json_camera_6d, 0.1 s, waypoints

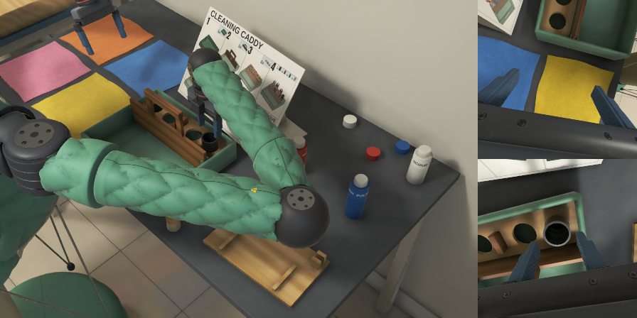R -81 -88 1459, 1 69 72, 71 51 -49, 56. L -393 -348 1581, 30 83 47, -68 53 -50, 110. Base. Camera 1929, 0 -69 -72
{"right": {"position": [-0.081, -0.088, 1.459], "rotation": [0.706, -0.515, 0.486, 0.708, 0.508, -0.491], "gripper": 0.056}, "left": {"position": [-0.393, -0.348, 1.581], "rotation": [0.667, 0.175, -0.724, -0.684, 0.529, -0.502], "gripper": 0.110}, "base": [0.000, 0.000, 0.000]}

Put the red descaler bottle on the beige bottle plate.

{"right": {"position": [-0.081, -0.095, 1.452], "rotation": [0.700, -0.516, 0.494, 0.714, 0.506, -0.483], "gripper": 0.059}, "left": {"position": [-0.393, -0.348, 1.582], "rotation": [0.670, 0.172, -0.723, -0.681, 0.532, -0.504], "gripper": 0.110}, "base": [0.000, 0.000, 0.000]}
